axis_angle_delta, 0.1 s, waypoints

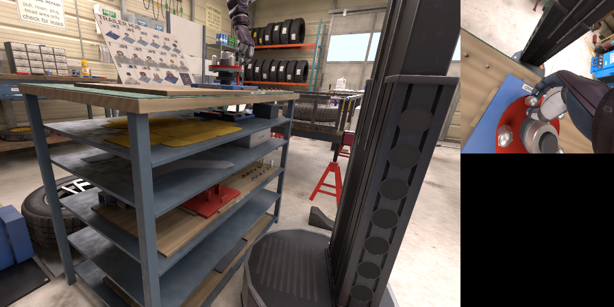R 382 -184 984, 34 -17 -93, -83 41 -38, 27, tips 12 20 104, 20 59 105, 6 58 105, -8 33 52, -18 33 46. Base. Camera 131 707 891, 28 -91 -30, -95 -31 5

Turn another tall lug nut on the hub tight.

position: 0.1 -0.1 0.1; rotation: 0.00 0.00 1.00 30.0; gripper: 0.9; thumb: 0.2 1.4 -0.3; index: -0.1 -0.7 -0.1; middle: 0.0 -0.6 -0.2; ring: -0.1 0.1 0.1; little: 0.0 0.0 0.2
base: 0.0 -0.1 0.0
